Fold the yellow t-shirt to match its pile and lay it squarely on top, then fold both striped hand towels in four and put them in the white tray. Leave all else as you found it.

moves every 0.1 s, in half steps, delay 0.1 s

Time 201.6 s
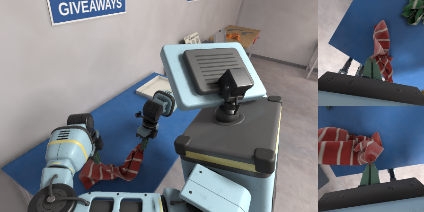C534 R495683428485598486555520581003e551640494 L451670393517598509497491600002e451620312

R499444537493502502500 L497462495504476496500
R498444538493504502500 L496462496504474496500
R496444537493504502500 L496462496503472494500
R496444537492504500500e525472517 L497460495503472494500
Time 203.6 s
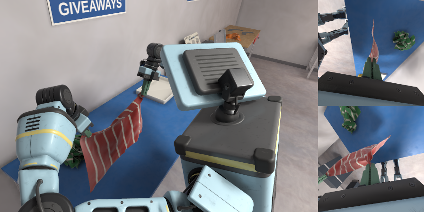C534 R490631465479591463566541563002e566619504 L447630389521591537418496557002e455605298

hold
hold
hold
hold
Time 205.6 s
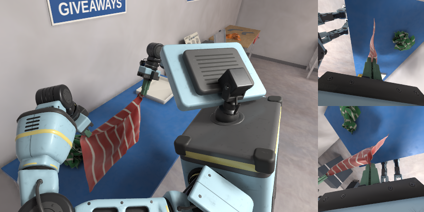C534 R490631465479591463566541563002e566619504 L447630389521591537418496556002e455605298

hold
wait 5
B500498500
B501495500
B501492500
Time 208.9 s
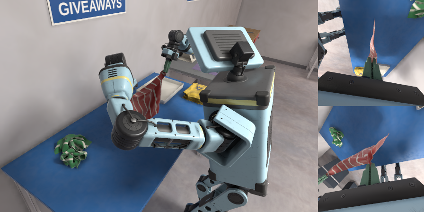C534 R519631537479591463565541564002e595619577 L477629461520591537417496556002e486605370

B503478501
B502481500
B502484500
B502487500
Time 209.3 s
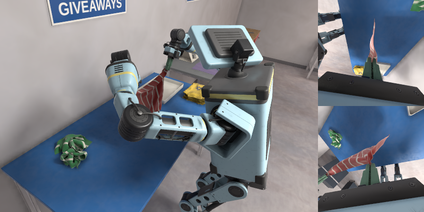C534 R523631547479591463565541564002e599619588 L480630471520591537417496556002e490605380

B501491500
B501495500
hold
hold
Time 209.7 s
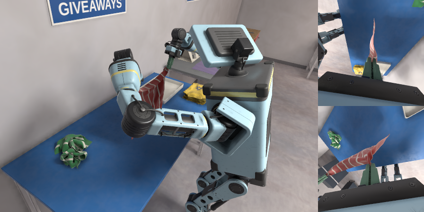C534 R524632550479591463565541564002e600619590 L482630474520591537417496556002e491605382

hold
hold
hold
hold
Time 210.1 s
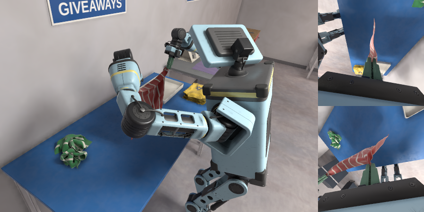C534 R524631550479591463565541564002e600619590 L481630474520591537417496556002e491605382

hold
hold
hold
hold
hold
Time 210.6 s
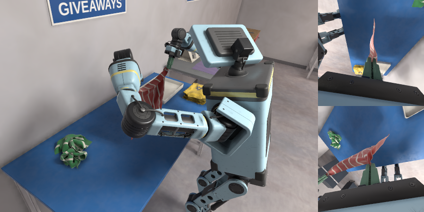C534 R524631550479591463565541564002e600619590 L481630474520591537417496556002e491605382

hold
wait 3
R501500501 L499500499
R502500504 L498500496
R503500505 L497500495
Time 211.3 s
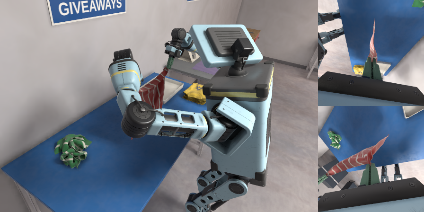C534 R524631550479591463565541564002e600619590 L481630474520591537417496556002e491605382

R503500505 L497500495
R503500505 L497500495
R503500505 L497500495
R503500505 L497500495
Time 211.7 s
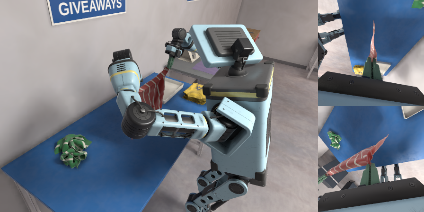C534 R525631551479591463565541564002e601619590 L481630472520591537417496556002e491605382

R503500505 L497500495
R503500505 L497500495
R503500505 L497500495
R499500499 L501500501
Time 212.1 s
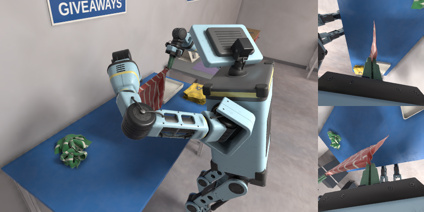C534 R525632552479590463565541564002e601619591 L480630472521591537417496556002e491605381

hold
hold
hold
hold
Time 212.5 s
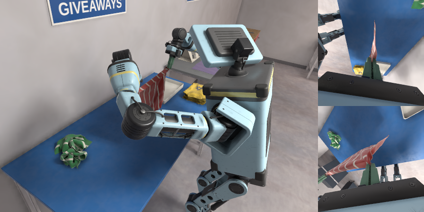C534 R525632552479591463565541564002e601619591 L480630472521591537417496556002e491605381

hold
hold
hold
hold
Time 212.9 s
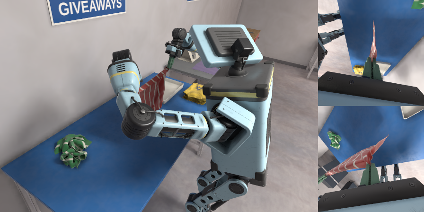C534 R525632552479591463565541564002e601619591 L480630472521591537417496556002e491605381

hold
hold
hold
hold
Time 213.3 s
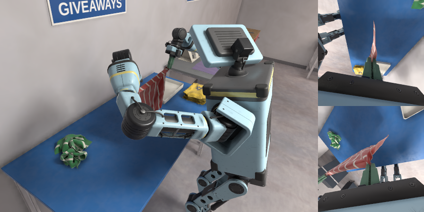C534 R525632552479591463565541564002e601619591 L480630472520591537417496556002e491605381

hold
hold
R499500501 L497500500
R495502503501500501500 L493502502500500503500
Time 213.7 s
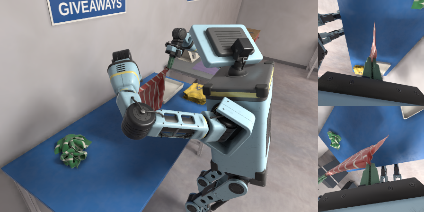C534 R525632552479591463565541564002e601619591 L480630472520591537417496556002e491605381

R489504506503500503500 L488504505502500504500
R485506511504500504500 L484506509502500504500
R478508513505500507500 L478510513503500505500
R473510516505500507500 L474512514503500508500
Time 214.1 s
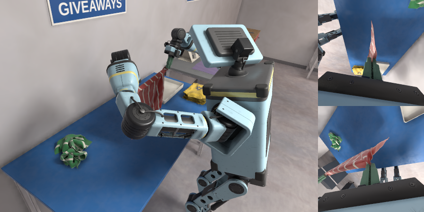C534 R523632554477591465564541565002e600620590 L478631473518591538417493556002e491606382

R467512519506500508500 L466514517506500511500
R463514520509498511500 L462514522508500512500
R459516522509498514500 L459516522506500514500
R456518525509500514500 L455516524506498514500
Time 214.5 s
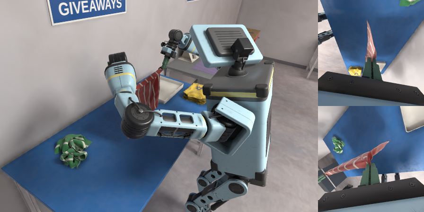C534 R514636558470591470560542568002e597621589 L469634478510590543418483555002e490608385

R455518527509500514500 L453518525506498514500e496504513
R455516527511498512500 L453518525508500515500e496504513
R453516525511498512500 L455518524508500515500e496508513
R453516525509500514500 L456518525508500515500e496512513
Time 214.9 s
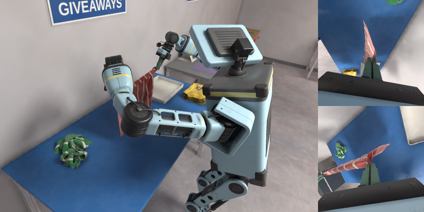C534 R505639563464590475555542572002e595622588 L460637483503588547420473554002e489609388

R455518524509500514500 L455518527508500515500e495512517
R456518525509498514500 L453520525508500515500e495512517
R455516527509498514500 L453516525508500515500e497510516
R455518524509500514500 L455518524508500512500
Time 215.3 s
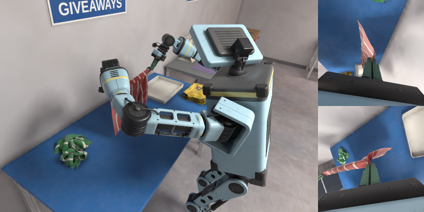C534 R496643569455587481550542575002e592624586 L451641489494585552424462553002e488612391

R457516524509500514500 L456518522508500512500
R460512523509498511500 L460516523506500514500
R464514519508498509500 L464512519505498512500
R470512516506500508500 L471512517505498510500
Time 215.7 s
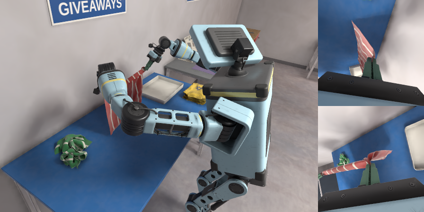C534 R486647574448584486546541579002e587626584 L441645494485581556428452550002e487615397

R477510514505500507500 L475510513505500507500
R482506511505500507500 L481506510503500505500
R488504508 L489504506503500505500
R493502505 L493502505
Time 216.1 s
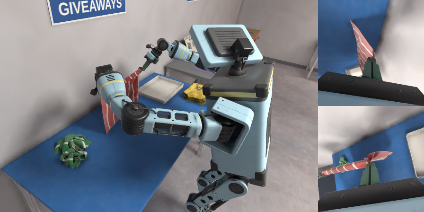C534 R482649576444582489544541580002e586627583 L437647496482579558430448549002e487616399

R497500500501500501500
hold
hold
hold
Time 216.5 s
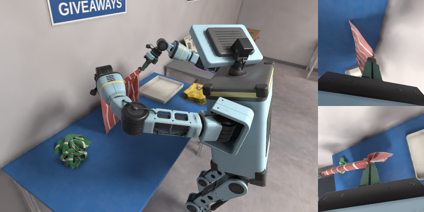C534 R481649576444582489544540580002e586627582 L436647497482579559430447549002e487617399

hold
R503504500 L503504497
R505508497499500499500 L505508497
R511514494497500497500e510500507 L511514494
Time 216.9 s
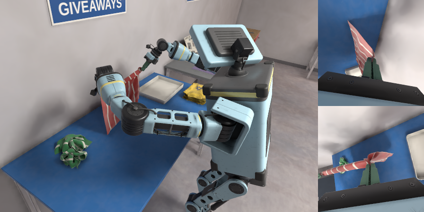C534 R482649576444582489544540580002e586627582 L437648497482579559430447549002e487617399

R515520492497500497500 L516518491
R522526490498500496500 L522528487500500497500
R527534484497500495500 L527536484e503508473
R530536484495500493500 L529538483497500497500
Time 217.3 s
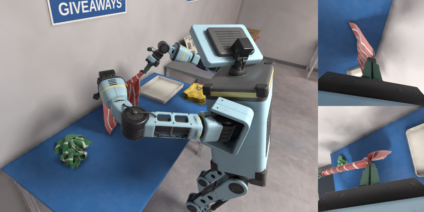C534 R485654574446583488545541580002e589629584 L441653495483579559430448549002e487619395

R529536483495500493500 L529534483
R530538484497500492500 L532538483
R529536483497500495500 L530536484500500497500
R530536484497500495500 L530536481
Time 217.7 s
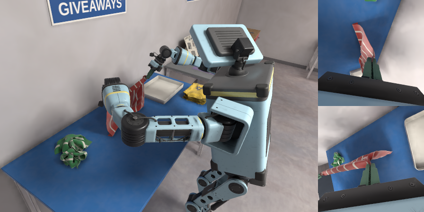C534 R493663570451586485547541578002e594633587 L448662490484580558429450549002e488622387

R530536484497500495500 L530534481
R530536484497500495500 L532534483499502499500
R530534484497500495500 L530536484
R529534483497498495500 L530536484
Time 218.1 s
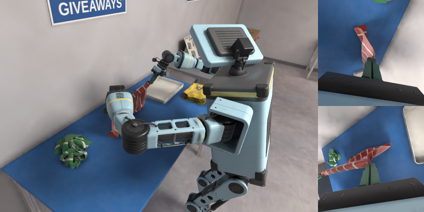C534 R498670567454587484549541577002e598636588 L454668487485580557429451550002e489624383

R529536483497500495500 L530536481
R530536481497500495500 L530534481e507504477
R532534483497500495500 L532534483499500499500
R533534484497500495500 L532532483
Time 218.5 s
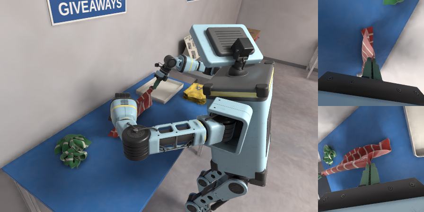C534 R505677563457588481550540577002e602640589 L460676483485581557429451550002e491626378

R532536483497500495500 L532534483
R532534483497500495500 L532534483
R532534483e522506506 L532534483500500497500
R532534483498500496500 L533534481
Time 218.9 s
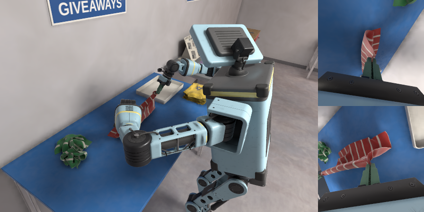C534 R513686559461590480552540576002e608643590 L468684479486581557428452550002e493629372

R532532483497500495500 L533532481
R530532481497500495500 L530532481
R532534483497500495500 L530534481
R532534483497500495500 L533534481499500499500
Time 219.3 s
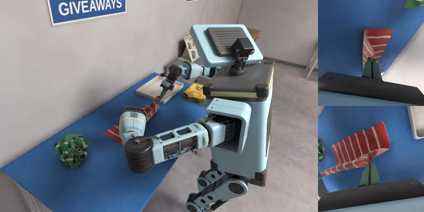C534 R518692555464591478553539575002e611645591 L474690476486581557428453550002e494631369

R532534483497500495500 L533532481
R532532483497500495500 L533532481
R533534481497500495500 L533534481
R533534481497500495500 L533534481499500499500
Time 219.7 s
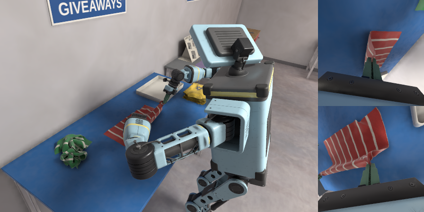C534 R525699551467591476555539574002e615648591 L481697471487582556427453551002e496634366

R532534483497500495500 L532532483
R532532483497500495500 L532532483e508506488
R533532481497500495500 L533532481
R533532481495500493500 L533530481
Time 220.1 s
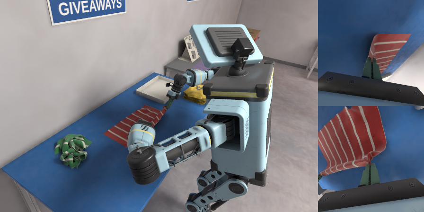C534 R533707547472592474556538573002e620651591 L488705467487582556427454551002e499637362

R533532481495500493500 L534532480500500497500
R534530483497500495500 L534530480
R536528481497500495500 L534528480499500499500
R536528478497500495500 L536528481
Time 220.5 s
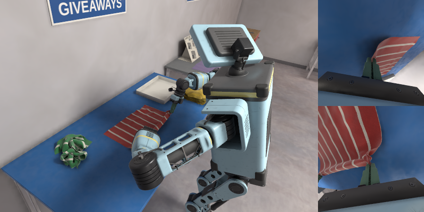C534 R541714543476593471558538572002e624653590 L496712463488582555426455551002e502640359

R534528480497500495500e514502502 L537528480499500499500
R537526480497500495500 L538526478498500496500
R536522481497500495500 L536522478498500496500
R533520481497500495500 L532518483497500497500
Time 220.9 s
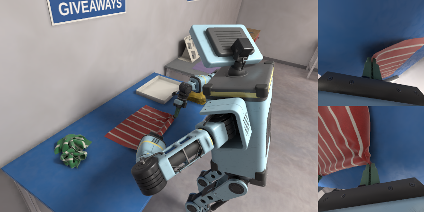C534 R548718539479593469559537571002e626654590 L503717459490583555426457551002e503642357

R526516486 L526516486497500497500
R518510489497500497500 L518510489
R510506495 L511506494
R504502498
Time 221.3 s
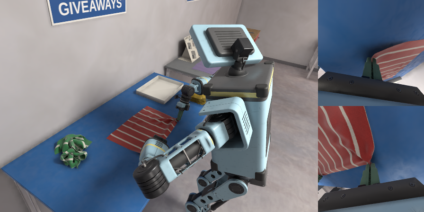C534 R553721536481593467560537571002e629655590 L508720456491584554425459552002e505644355

hold
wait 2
R501500501500500500510 L503500497500500500510
R504500504 L504498496500500500512
R504498504 L504498496
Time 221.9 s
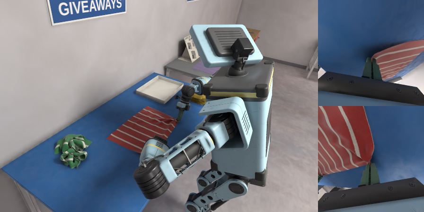C534 R553721536481593467560537571006e630655590 L508720456491584553425459552008e505644355

R504498504500500500506 L504498496500500500507
R502498504 L504498496
R502498504500500500506 L504498496500500500507
R503498505 L504498496
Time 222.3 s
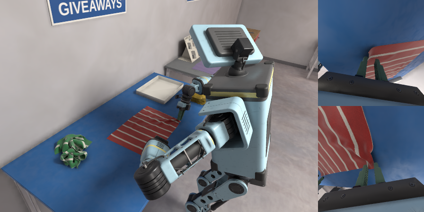C534 R554721537481593467560537571018e631654590 L509719455491584553425459552021e506643354

R504498504500500500506 L504498496500500500507
R504498504 L503498497
R504498504 L503498497
hold
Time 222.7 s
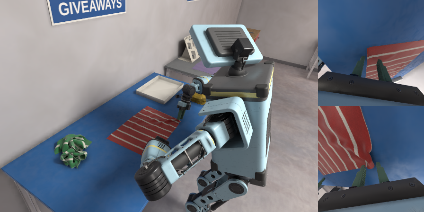C534 R555721538481593467560537571030e632653591 L510719454491584553425459552035e507643353

L501500499
hold
hold
R500496500503498500500 L501496499497500497500
R501492501504498498504 L503492494494498495503
